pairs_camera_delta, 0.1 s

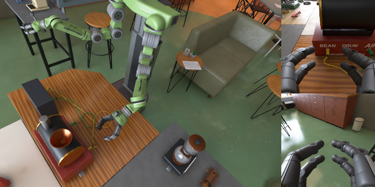R -838 -477 1155, -98 9 18, 4 -78 63, 15, tips 18 -15 147, 18 15 146, -18 16 146, -18 -16 146. L -198 208 838, -74 66 -14, -66 -66 37, 57, tips 18 37 147, 18 -36 147, -18 -36 147, -18 36 147. Base. Camera 942, 19 -61 -77

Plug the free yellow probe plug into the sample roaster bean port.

R: position x=+0 y=+0 z=+0 index index_x=+0 index_y=+1 index_z=+0 middle middle_x=+0 middle_y=+1 middle_z=+0 ring ring_x=+0 ring_y=+0 ring_z=+0 | L: position x=+21 y=-24 z=-5 rotation rx=+4.5 ry=+4.9 rz=-2.2 grip=+4 thumb thumb_x=+0 thumb_y=+1 thumb_z=+0 index index_x=+0 index_y=-2 index_z=+0 middle middle_x=+0 middle_y=-2 middle_z=+0 ring ring_x=+0 ring_y=+2 ring_z=+0 | base forward=+0 left=+0 turn_left=+0.0
